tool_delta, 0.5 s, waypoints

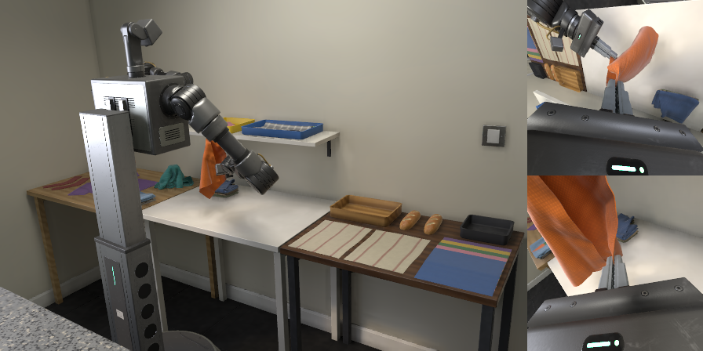R -215 616 2152, -23 42 88, 96 -1 26, 2. L -285 452 2210, 38 90 -22, -61 43 67, 3. Base. Camera 1645, -2 29 96, 100 6 0

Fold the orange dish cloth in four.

R526511466517472489498 L508529508505503480502 B500500500
